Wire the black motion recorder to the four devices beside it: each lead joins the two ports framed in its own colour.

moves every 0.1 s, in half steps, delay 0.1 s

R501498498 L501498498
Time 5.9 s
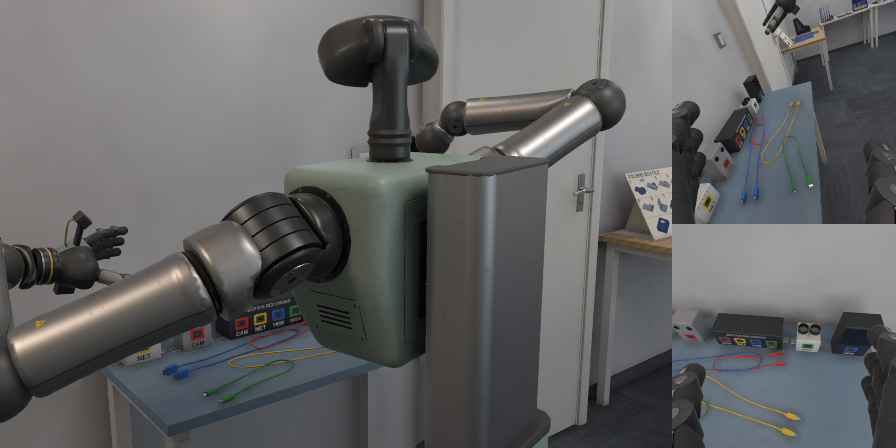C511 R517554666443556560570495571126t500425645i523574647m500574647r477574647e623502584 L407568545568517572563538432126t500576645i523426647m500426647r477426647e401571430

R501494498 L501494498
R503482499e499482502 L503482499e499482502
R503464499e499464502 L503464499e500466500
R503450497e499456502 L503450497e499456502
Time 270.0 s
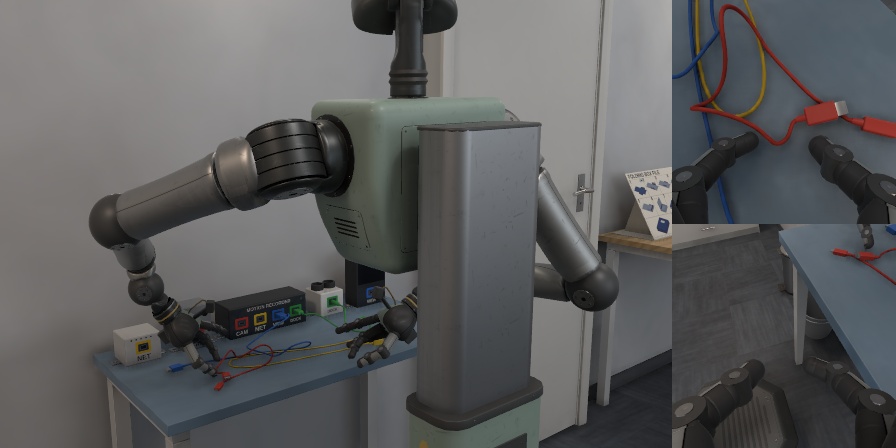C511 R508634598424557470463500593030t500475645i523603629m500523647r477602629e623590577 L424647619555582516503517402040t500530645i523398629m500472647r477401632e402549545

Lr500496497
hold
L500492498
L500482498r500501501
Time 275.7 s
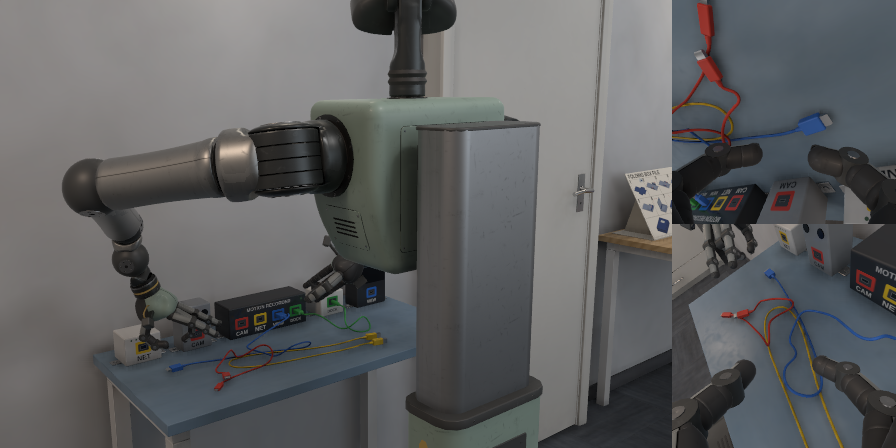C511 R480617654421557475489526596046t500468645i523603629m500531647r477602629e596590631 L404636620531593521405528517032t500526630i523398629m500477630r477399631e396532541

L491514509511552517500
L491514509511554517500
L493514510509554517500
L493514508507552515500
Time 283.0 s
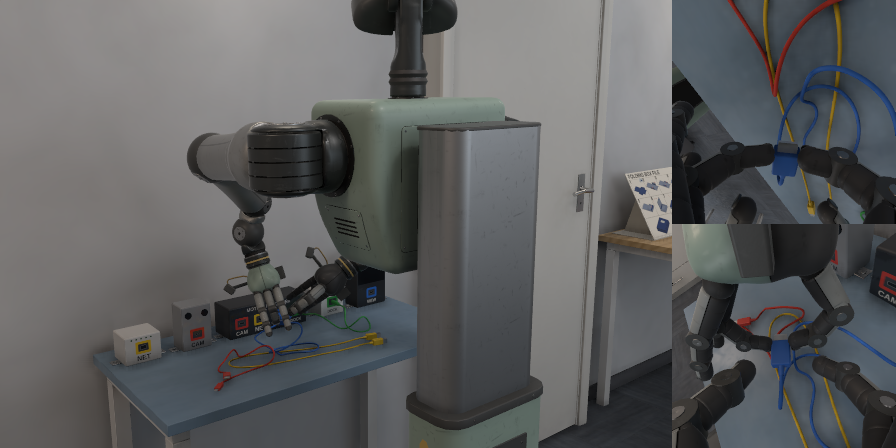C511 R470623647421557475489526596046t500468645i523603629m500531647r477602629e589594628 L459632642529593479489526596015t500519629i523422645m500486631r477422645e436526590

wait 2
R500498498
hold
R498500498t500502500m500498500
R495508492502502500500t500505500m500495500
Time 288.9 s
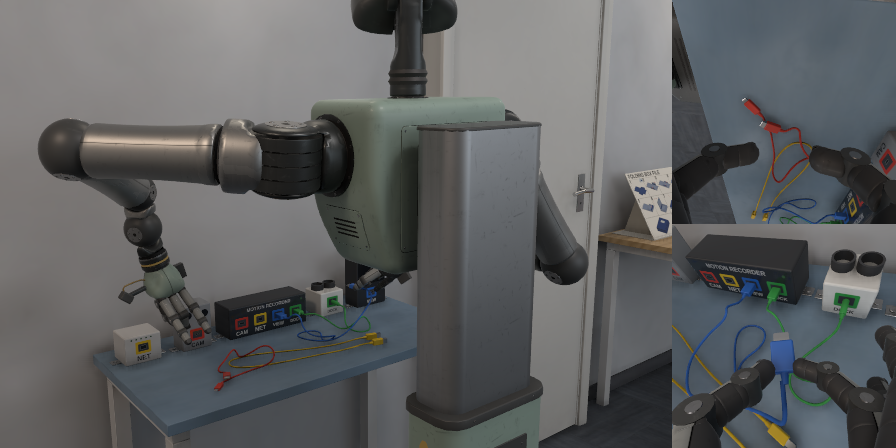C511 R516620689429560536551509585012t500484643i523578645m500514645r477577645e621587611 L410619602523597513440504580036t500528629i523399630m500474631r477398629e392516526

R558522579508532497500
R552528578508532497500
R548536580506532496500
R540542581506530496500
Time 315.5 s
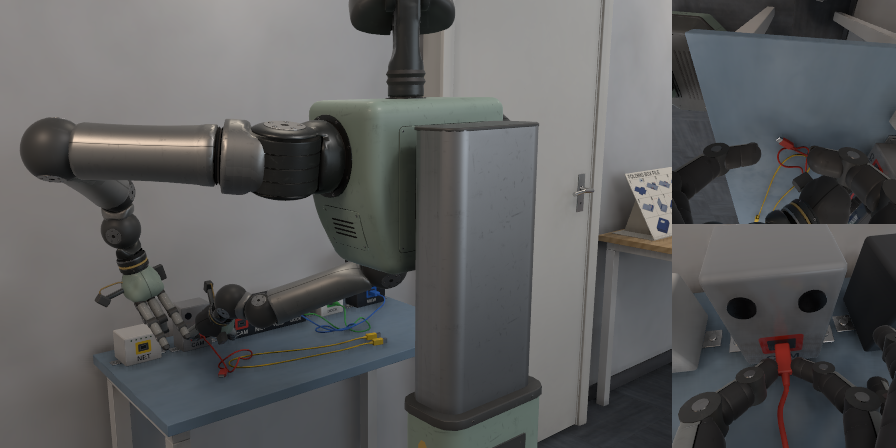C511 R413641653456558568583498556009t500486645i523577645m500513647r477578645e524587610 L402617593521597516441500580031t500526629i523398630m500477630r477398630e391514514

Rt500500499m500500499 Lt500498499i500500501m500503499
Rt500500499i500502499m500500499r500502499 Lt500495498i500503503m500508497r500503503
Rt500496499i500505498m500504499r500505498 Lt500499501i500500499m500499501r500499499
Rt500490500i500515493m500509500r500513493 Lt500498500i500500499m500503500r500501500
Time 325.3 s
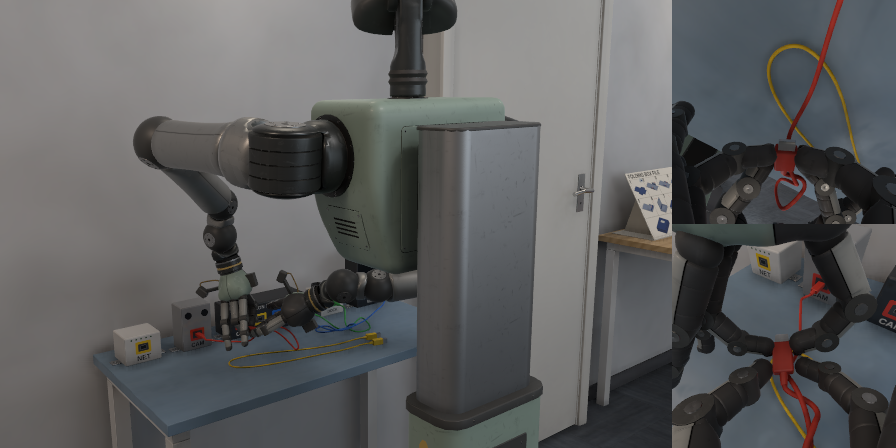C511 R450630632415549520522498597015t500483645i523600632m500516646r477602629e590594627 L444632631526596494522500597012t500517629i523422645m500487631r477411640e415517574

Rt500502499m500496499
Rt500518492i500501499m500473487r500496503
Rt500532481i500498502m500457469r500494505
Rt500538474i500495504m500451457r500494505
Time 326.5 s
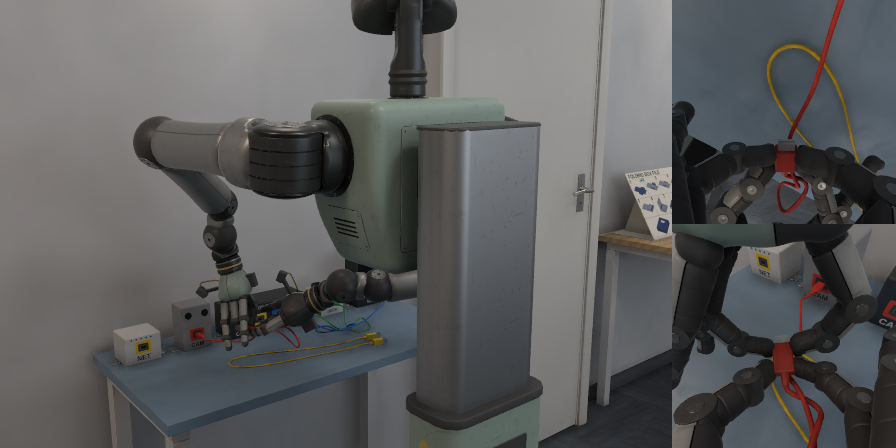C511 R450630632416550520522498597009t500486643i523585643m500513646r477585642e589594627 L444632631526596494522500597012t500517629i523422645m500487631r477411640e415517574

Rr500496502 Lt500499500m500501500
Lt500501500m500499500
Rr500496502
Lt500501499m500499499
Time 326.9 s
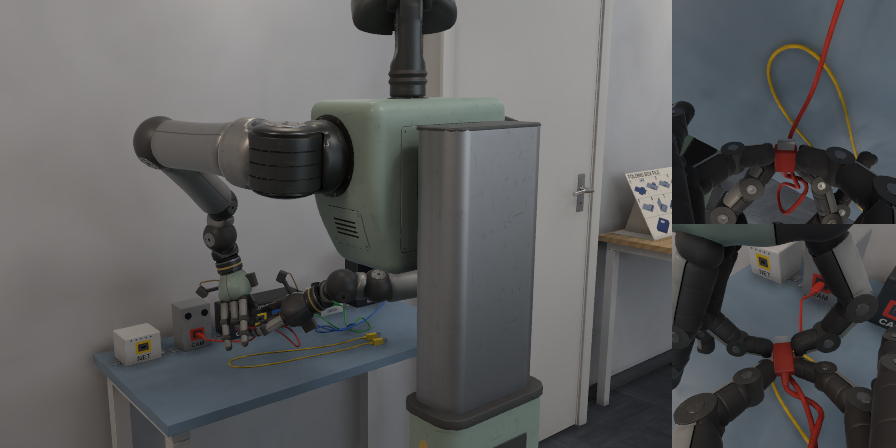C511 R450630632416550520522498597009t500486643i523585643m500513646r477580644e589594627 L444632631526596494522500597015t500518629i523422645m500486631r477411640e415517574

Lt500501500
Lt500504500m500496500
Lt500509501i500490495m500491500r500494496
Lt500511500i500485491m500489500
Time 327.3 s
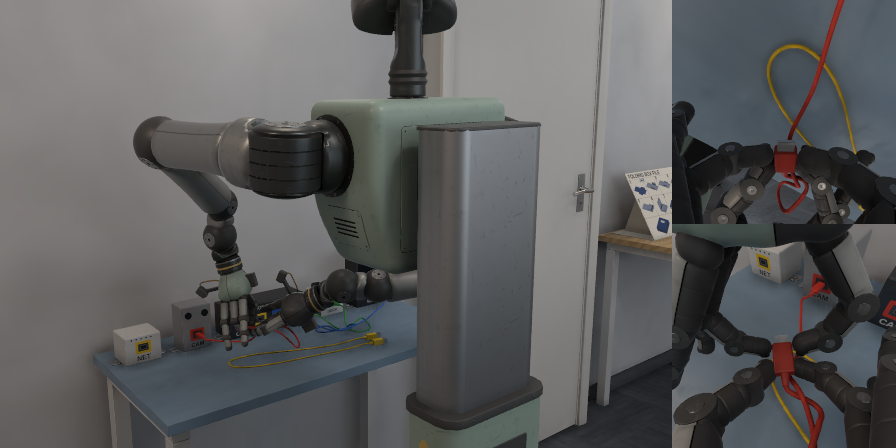C511 R450630632415549520522498597009t500486643i523585643m500513646r477578645e589594627 L444632631526596494523500597021t500521629i523421645m500482631r477411640e415517574

Lt500507501i500481488r500489492
Lt500503500
Li500490493r500493494
Li500493495r500494494
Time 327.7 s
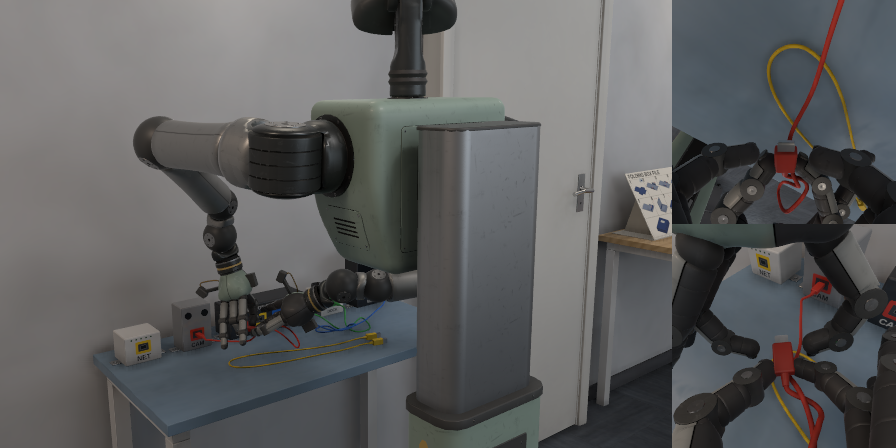C511 R450630632415549520522498597009t500486643i523585643m500513646r477578645e589594627 L444632631526596494523500597036t500528629i523402633m500474631r477403634e415517574

Lr500496496
Li500498498r500497498
Lr500495496
L500496498i500498498r500496496
L498488500i500497497r500497497
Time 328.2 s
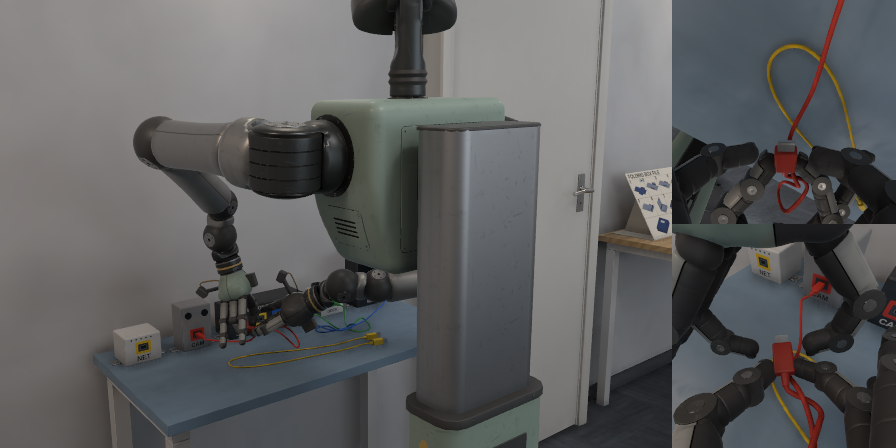C511 R450630632416550520522498597009t500486643i523585643m500513646r477578645e589594627 L444632631526596494523500597036t500528629i523400631m500474631r477399631e415517574

L494476500r500498498
L488456501r500497498
R502498498 L484444499500496500500
R504498500500504500500 L484452495500482502500r500497497
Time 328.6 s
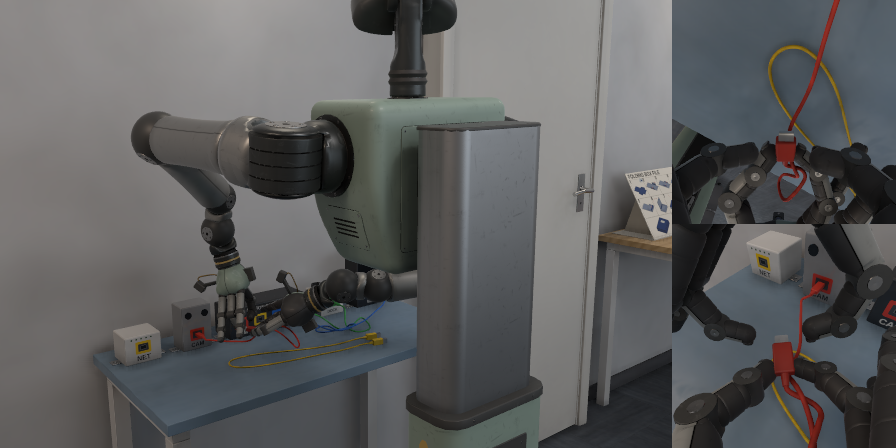C511 R450630632415549520522498597009t500486643i523585643m500513646r477578645e590594627 L442625632526596494522500598036t500528629i523400631m500474631r477399631e414511572

R510498505500506498500 L485468489498460504500
R515498511500510498500 L483484483498434504500r500499499
R518498521498518498500 L480492476500414504500e455512438
R520500530498524498500 L478496472500406502500
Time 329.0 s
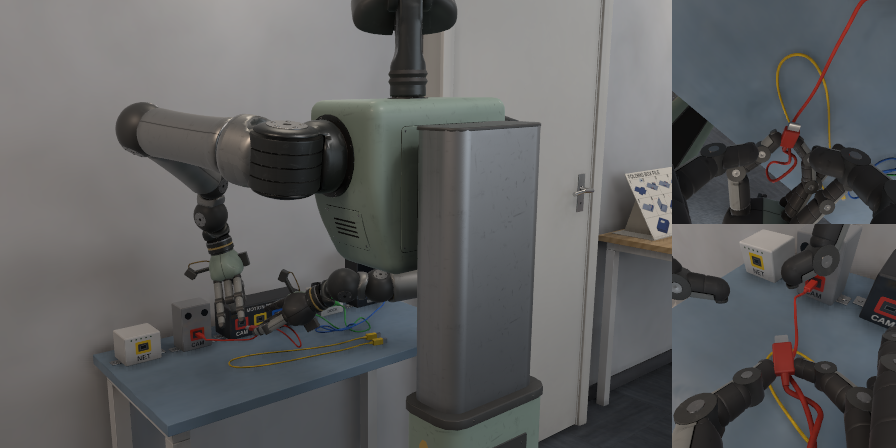C511 R453630634417551525528498596009t500486643i523585643m500513646r477578645e591595625 L438619629524597502485501599036t500528629i523400631m500474631r477397629e406511562

R519502536498528498500 L478492474500406498500
R511506543496530496500 L478494474501406492500
R500510550496532496500e463514487 L480496474503404490500
R488512551496534496500e445514488 L480496474505404486500
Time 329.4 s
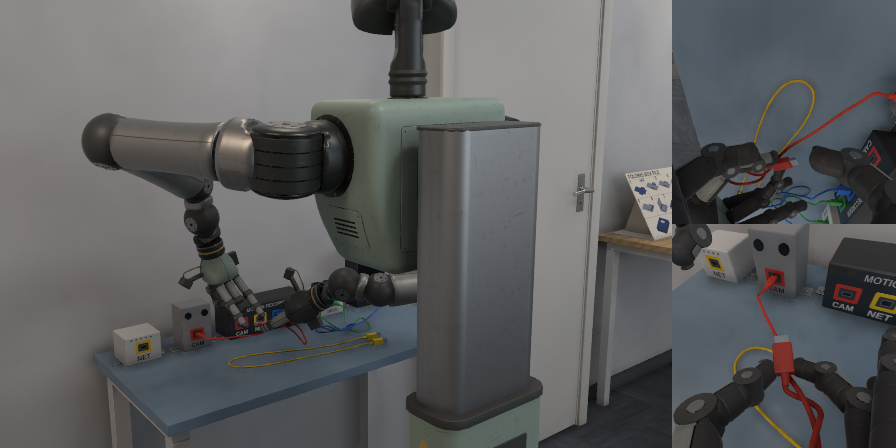C511 R456631643426553540548500588009t500486643i523585643m500513646r477578645e587597621 L433618624519596519424503565036t500528629i523400631m500474631r477397629e397517546

R480514553498536496500e431516485 L480494476505406482500
R472516550498536496500e417514484 L478496474506408478500
R470518546496534496500e413508485 L480496474508410475500
R469518544496532496500e411502487 L480496474510408471500
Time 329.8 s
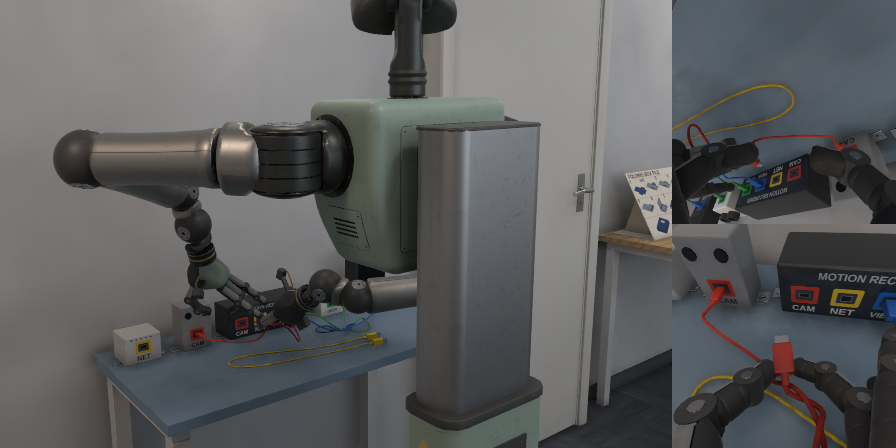C511 R451635655440556557569500573009t500486643i523585643m500513646r477578645e571600618 L428618619513593534401514500036t500528629i523400631m500474631r477397629e392522529

R469518540498526496500e420498492 L480496474510410469500
R471516538500518498500 L480496474511412465500
R475514536500510500500 L482494477515414463500e499518428
R482510531 L482494477515414459500
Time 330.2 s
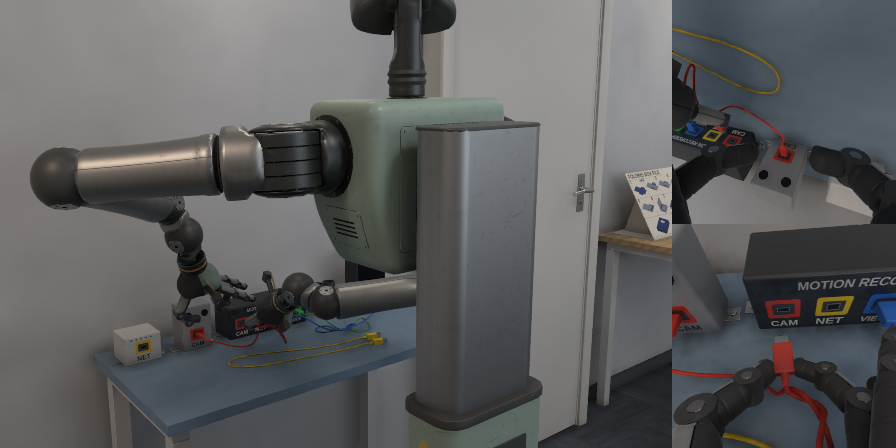C511 R444639664451559565580500560009t500486643i523585643m500513646r477578645e558599616 L423617614507587548427538442036t500528629i523400631m500474631r477397629e391527513

R486508523500500500500 L482494477517416455500
R491504513 L482496477518420451500
R497500508 L482496475520422449500
R500500502 L480496476522424448500
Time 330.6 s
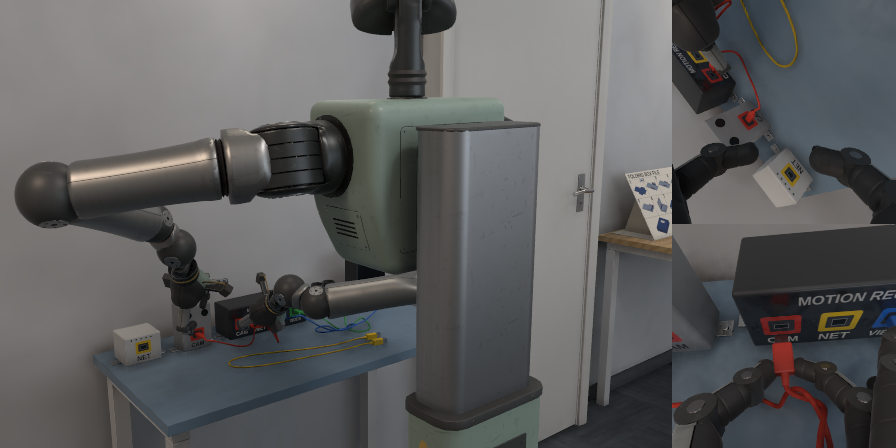C511 R441641668452559565580500560009t500486643i523585643m500513646r477578645e555599617 L418616610501579562490561422036t500528629i523400631m500474631r477397629e394531497

L482496477522428444500e514502443
Rt500535478m500450456 L480496476524430442500
L480496476527430440500
L482498477527434438500
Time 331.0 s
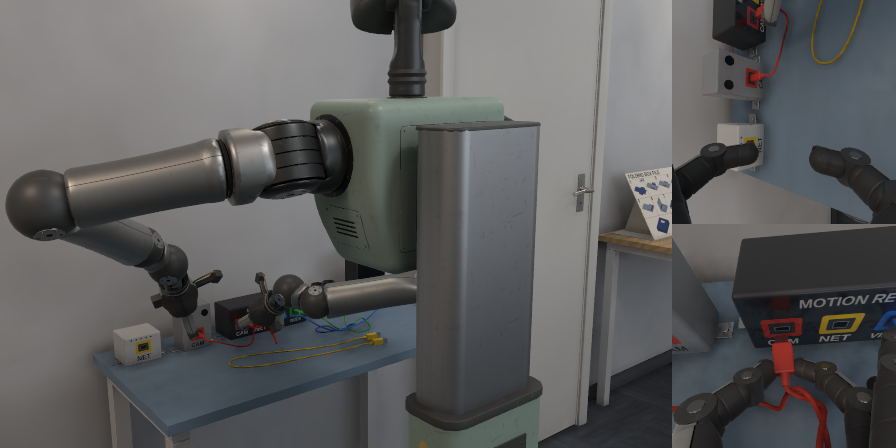C511 R441641669452559565580500560009t500486643i523585643m500513646r477578645e555599616 L413616605494568573556563446036t500528629i523400631m500474631r477397629e397532485

L484496479526442442500
L487496483522458453500
L493496489514474471500
L498498498507488486500
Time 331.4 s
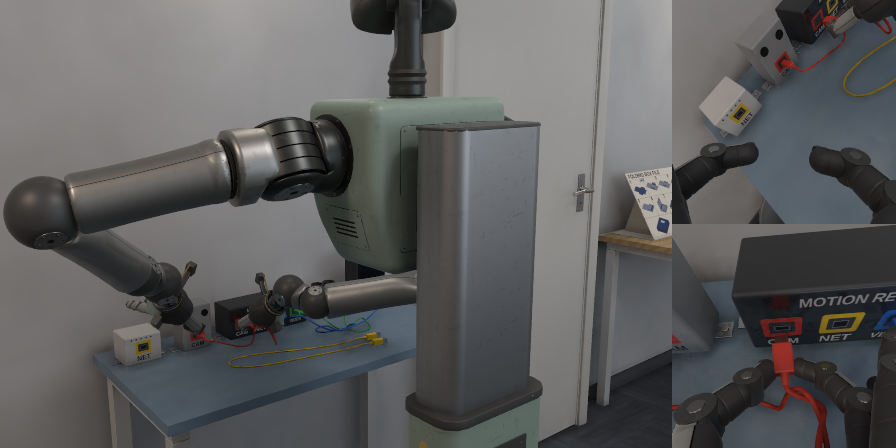C511 R441641668452559565580500560009t500486643i523585643m500513646r477578645e555599616 L409615600489558581590540483036t500528629i523400631m500474631r477397629e400533479

hold
hold
hold
hold
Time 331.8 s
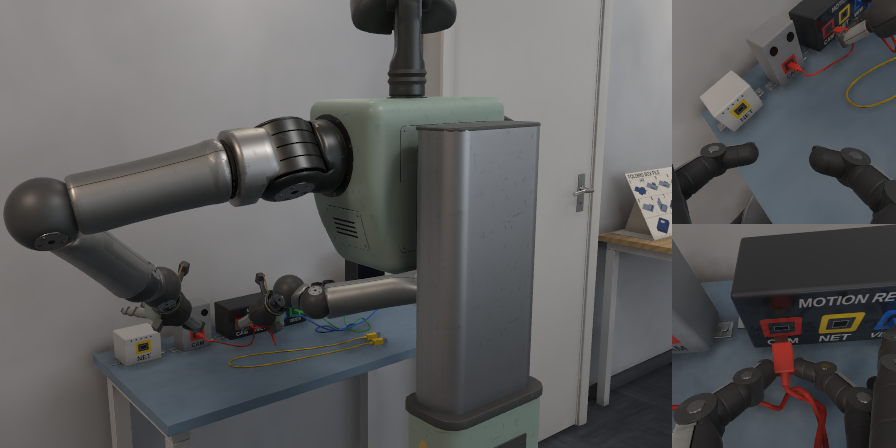C511 R441641668452559565580500560009t500486643i523585643m500513646r477578645e555599616 L409615600489557581592537487036t500528629i523400631m500474631r477397629e400533479

hold
R504496500
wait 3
R498504502504504500500
R494506506508508501500
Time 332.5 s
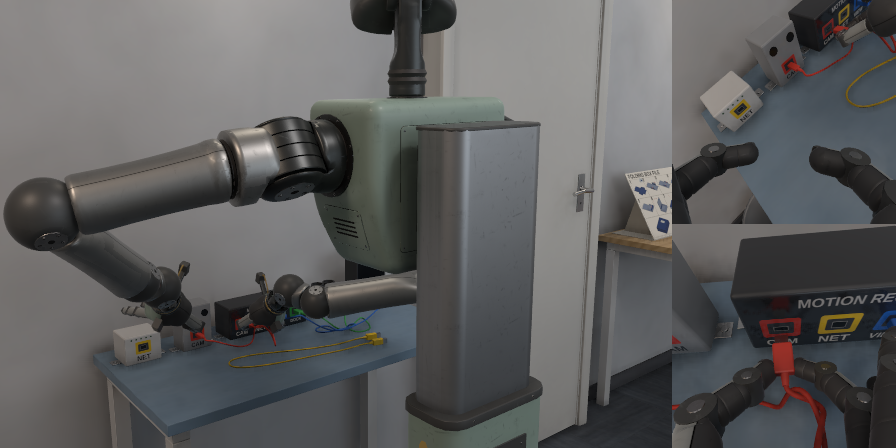C511 R441641669452558565580499559009t500486643i523585643m500513646r477578645e554598616 L409615601489557581592537487036t500528629i523400631m500474631r477397629e400533479

R491502507 L502498498
R495498510
R497498510
R497498508
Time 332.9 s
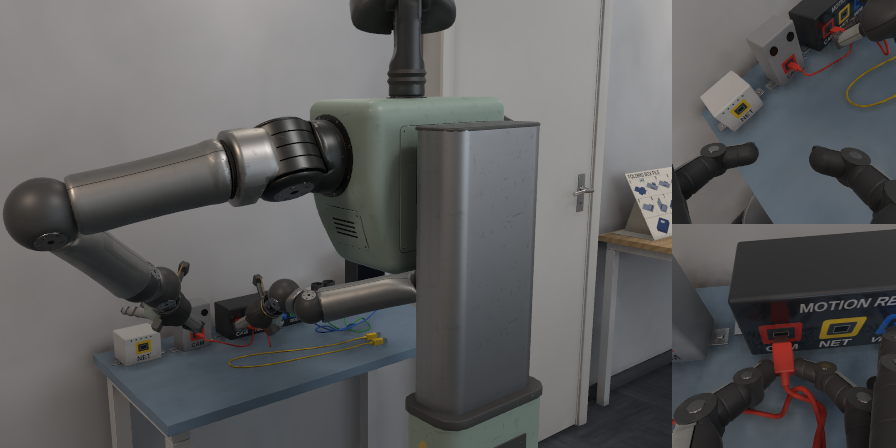C511 R439642671454556569582498557009t500486643i523585643m500513646r477578645e551598616 L409615600489557581592537487036t500528629i523400631m500474631r477397629e400533479

hold
hold
R500498502
hold
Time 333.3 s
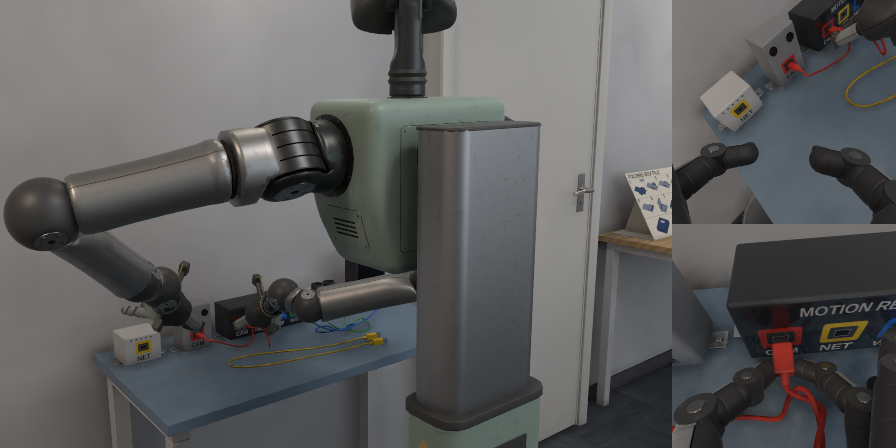C511 R439642671454556569582498557009t500486643i523585643m500513646r477578645e551598616 L409615600489557581592537487036t500528629i523400631m500474631r477397629e400533479

hold
R500498504
R498498506
R495496508
R495496510502502502500
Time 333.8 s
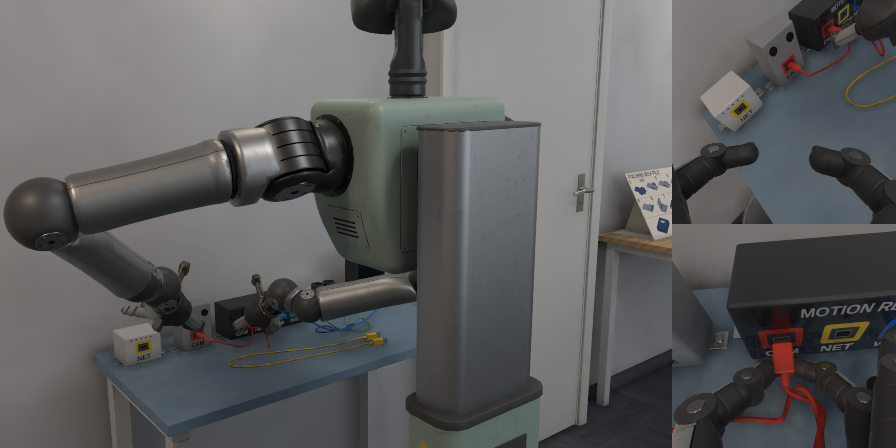C511 R439642671454557569582498557009t500486643i523585643m500513646r477578645e550597616 L409615600489557581592537487036t500528629i523400631m500474631r477397629e400533479

R495496512
R495496514
R495496514500500500500
R495498514
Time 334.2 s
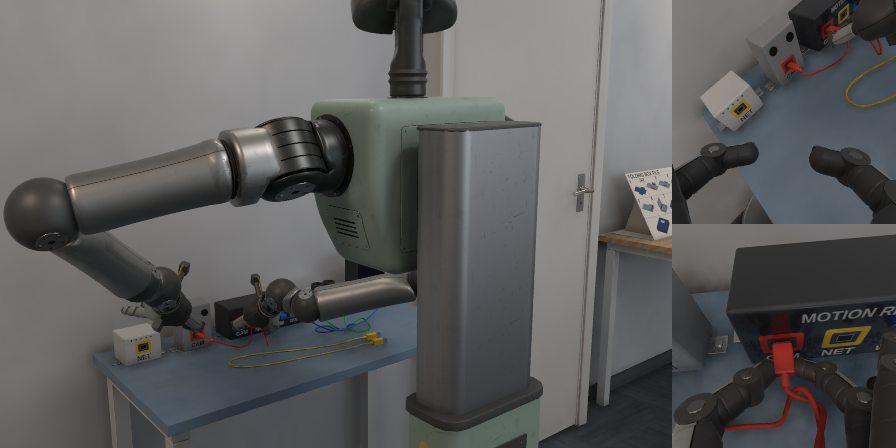C511 R438642672455556569583497556009t500486643i523585643m500513646r477578645e549597616 L409615600489557581592537487036t500528629i523400631m500474631r477397629e400533479

R495496514
R493496516e491494511
hold
Rt500535477m500450458
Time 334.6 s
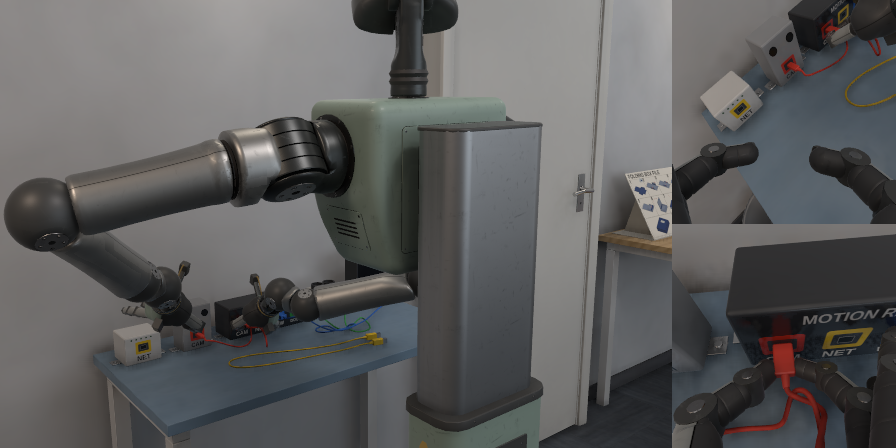C511 R438642672455556569583497556009t500486643i523585643m500513645r477578645e549597617 L409615600489557582592537487036t500528629i523400631m500474631r477397629e400533479

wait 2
R497496510
R502496506
R504496502
R506496500
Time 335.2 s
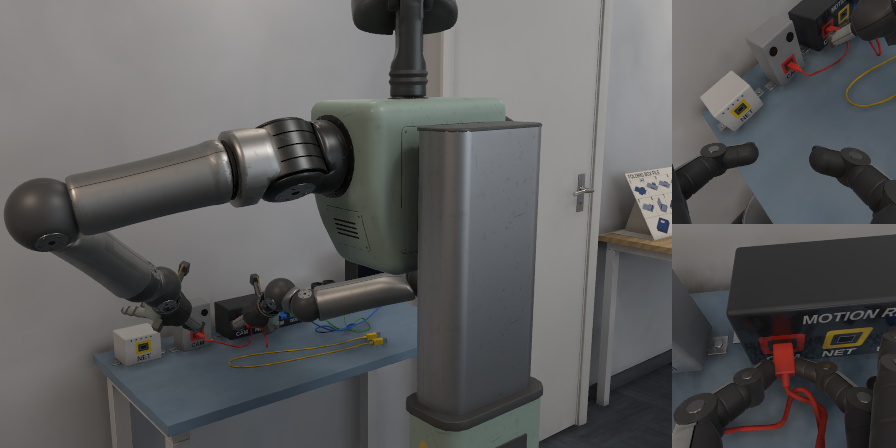C511 R438642672455556569583497556009t500486643i523585643m500513646r477578645e549597617 L409615600489557581592537487036t500528629i523400631m500474631r477397629e400533479

R506496498
R506496498
hold
hold
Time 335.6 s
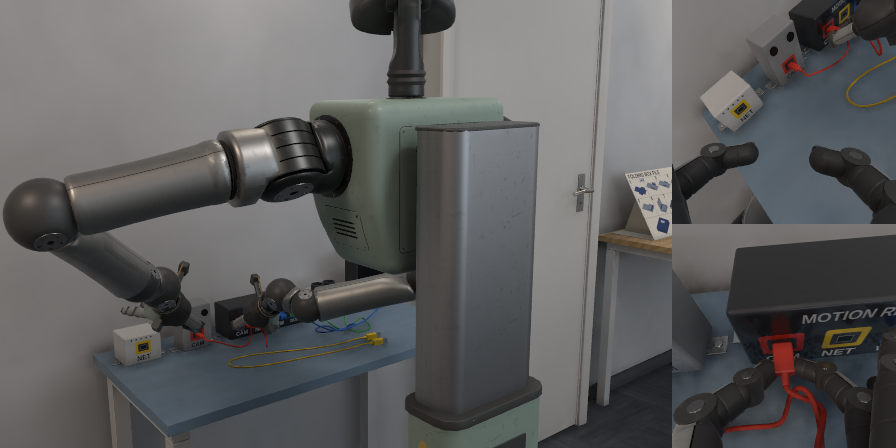C511 R438642672455556569583498556009t500486643i523585643m500513646r477578645e549597617 L409615600489557581592537487036t500528629i523400631m500474631r477397629e400533479

Lt500502502m500498502
Lt500511510m500488510
Lt500527517m500471516
Lt500541514m500464514
Lt500535507m500469506
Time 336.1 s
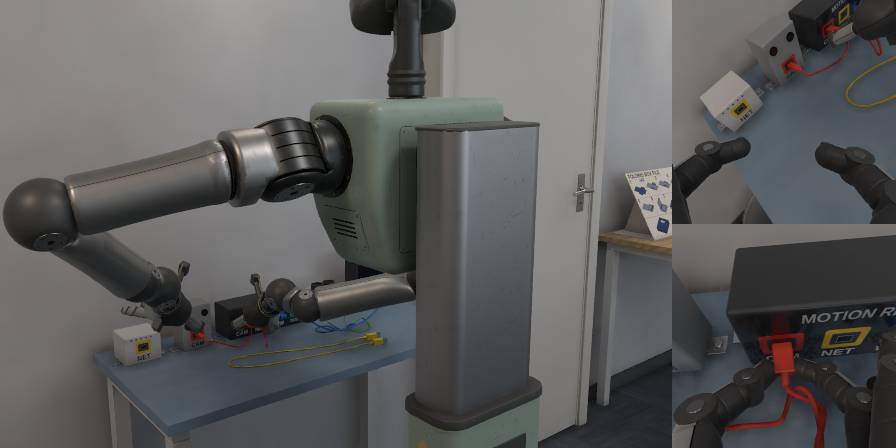C511 R438642672454556569583498556009t500486643i523585643m500513646r477578645e550597617 L409615600489557581592537487072t500544642i523400631m500454644r477397629e400533479

Lt500525500m500479500
hold
hold
hold
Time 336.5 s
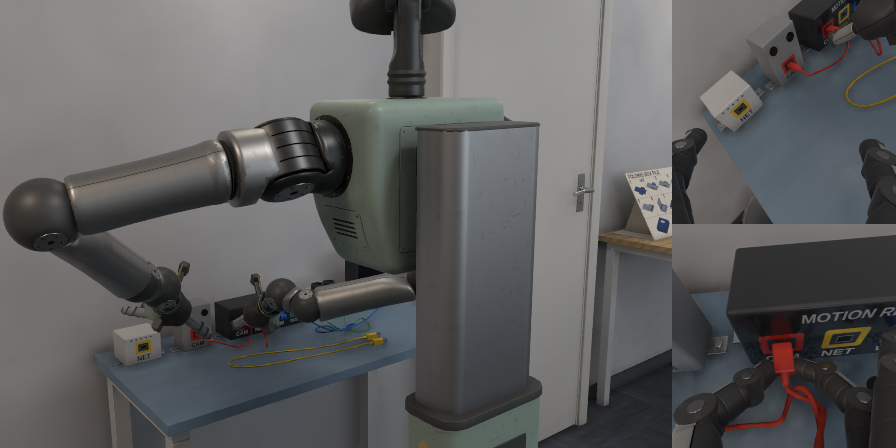C511 R438642672454556569583498556009t500486643i523585643m500513646r477578645e550597617 L409615600489557581592537487126t500575645i523400631m500427647r477397629e400533479

Rt500520490i500502499m500470483 L510496503497512512500t500497500i500498498m500504500
Rt500501500i500501500m500499500 L517496507496524528500t500493500m500508500
Rt500499500m500500501 L527496514495542546500t500490500m500511500
R506496496m500500499 L535496519493556562500t500489500m500511500
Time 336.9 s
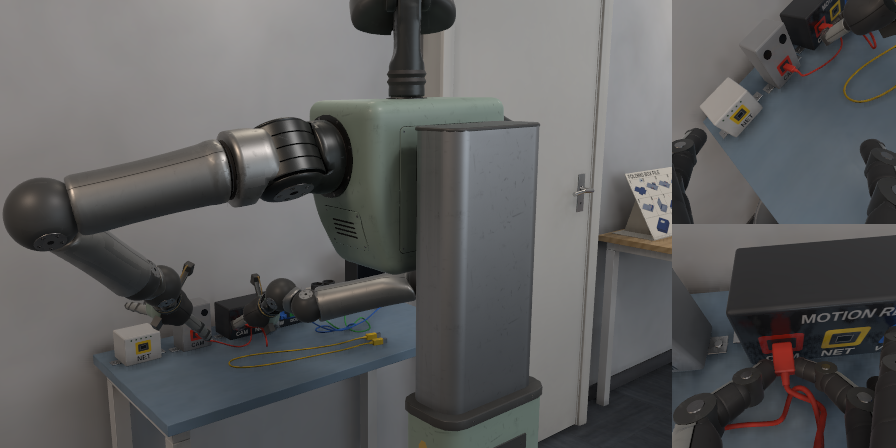C511 R438642672454556569583498556012t500485644i523585643m500515646r477578645e550597617 L411615601491557581584549475120t500570645i523400632m500432647r477397629e399533480

R509486491t500500499i500499500m500500499 L536494523495564570500t500491500m500511500e490500525
R513472483t500500499i500501500m500501499r500502499 L539494521497564570500t500492500m500511500e490500525
R524450470500498498500t500496500i500503498m500506500r500506497 L539492521499564570500t500494499m500511500e490500525
R537434461503492492500t500490501i500511493m500510500r500514492 L539494521501566572500t500494499m500511500
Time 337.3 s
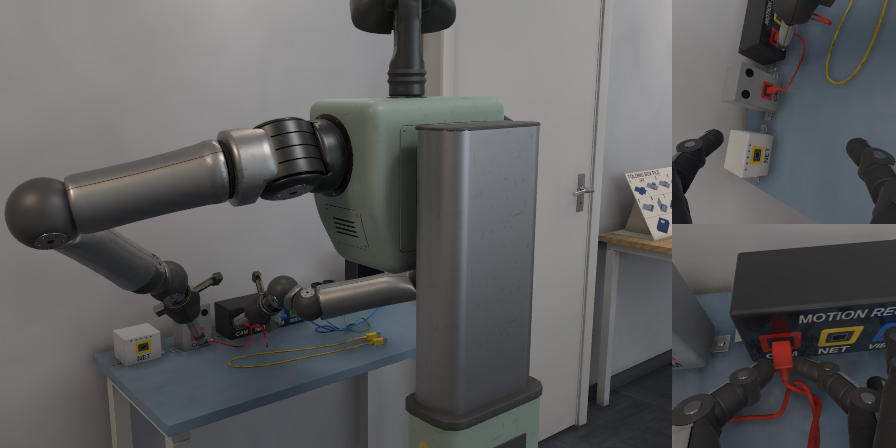C511 R440638670454556569583497556015t500483643i523585642m500516646r477578645e553598618 L419614606501558581530577444096t500560646i523401632m500446647r477397629e397534485

R551434468510476475500t500488501i500511492m500511500r500514492 L539494521505566571500t500493499m500511500
R560446480517458457500t500491501i500513490r500513491e565478565 L539496521507566571500t500492500m500512500
R567458493522442448500i500508493r500512491e583474566 L538494523509566571500t500491500m500512500
R568470501524434442500i500508493m500502501r500510493 L536494523511566569500t500491500m500512500
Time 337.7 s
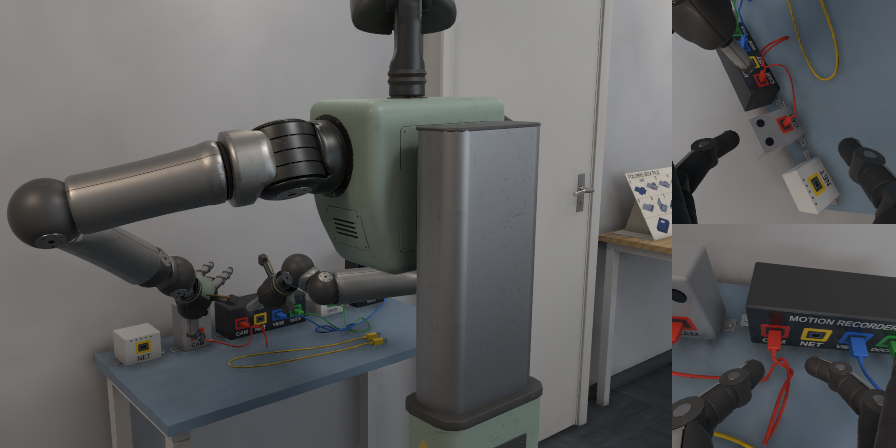C511 R451625663452561564565475572036t500473644i523595636m500526646r477594636e567594630 L427613611510558581460576450075t500553645i523401632m500459647r477397629e396534491

R568480505528430442500i500507494 L539494521513564569500t500491500m500510500
R564486505528428446500i500506495r500503497 L537494519515562567500t500491500m500505500
R560492507528430452500i500504496 L537494519515562563500t500491500m500504500e491496537
R556498506525432458500i500502498r500501499 L533494519516558559500t500491500e491494537
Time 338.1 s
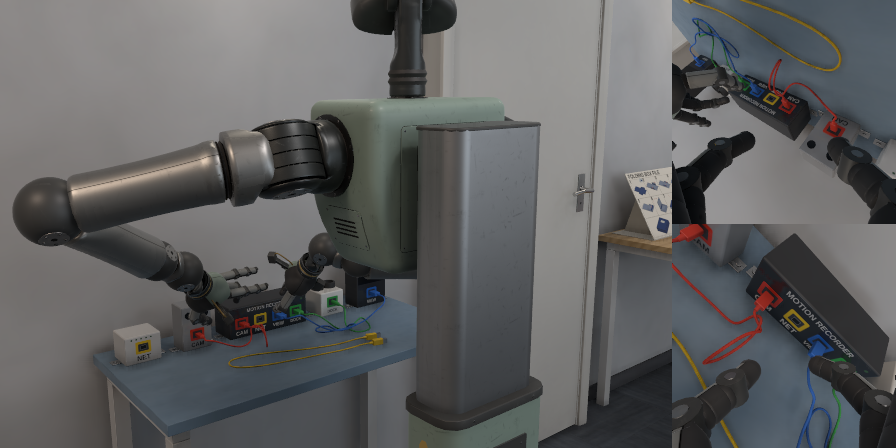C511 R464622664450569551505443582038t500472645i523601630m500528647r477601630e584595626 L435612616519558579412546488056t500543645i523401632m500469647r477397629e394535498

R554502508525432460500e508534426 L531496518518556559500t500490500e493496536
R554504508525434462500e488526441 L531496516520554558500t500498499m500504499e495498534
R554502508525430464500e480514472 L533494519522556558500t500499500m500501500
R558504508527426466500 L535496519524558558500t500498500
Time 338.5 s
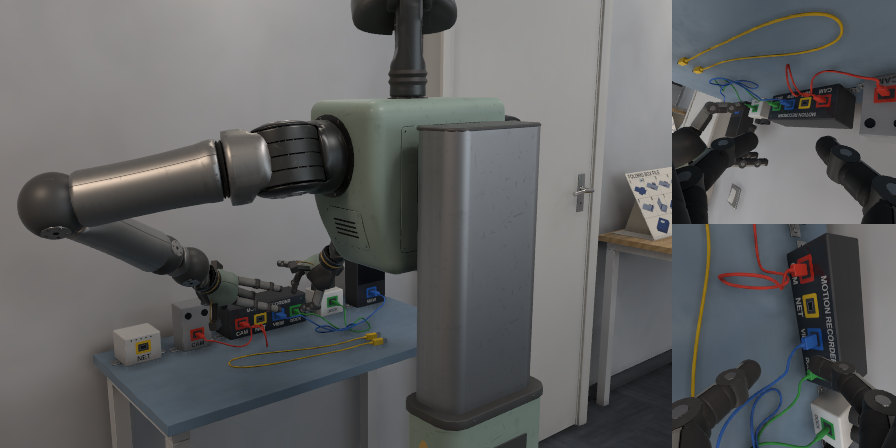C511 R475622666448576540451436558038t500472645i523602629m500528647r477603629e585600615 L441611620527558577405503531045t500535645i523401632m500472646r477397629e393534505

R561504511529422466500 L537494521527562562500t500495500m500499500
R559504510528420468500e531462573 L537496521531562563500
R560502508528416472500e564430603 L539494521533562563500t500496499m500506498r500501501
R562502509528414474500e593396617 L539494521535562563500t500499500m500499500r500500501
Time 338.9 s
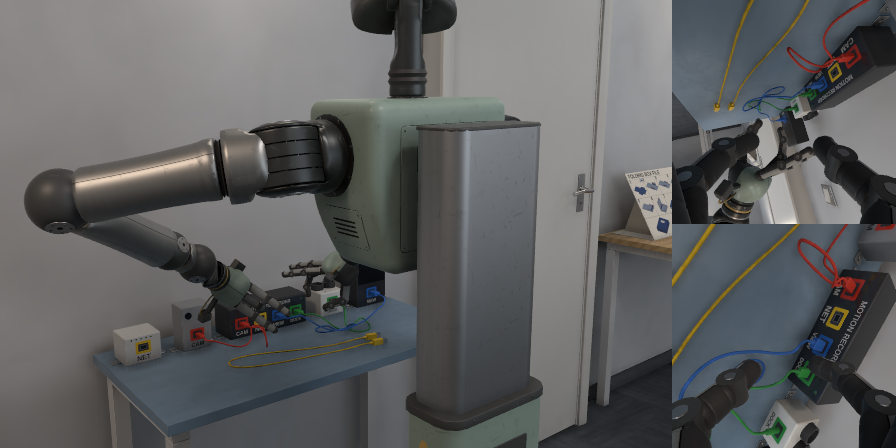C511 R487623667447581526417445504038t500472645i523602629m500528647r477603629e593592629 L449611625536556574438455564042t500532645i523401632m500472646r477397629e392533513

R565504511528414478500e585396593 L537494521536562561500t500499500i500496496
R563508511527412482500e564422553 L537494521540564561500m500497501
R561512511529408486500e548444530 L537496521542564561500
R559518512529408490500 L537496521544562559500t500499500r500499499
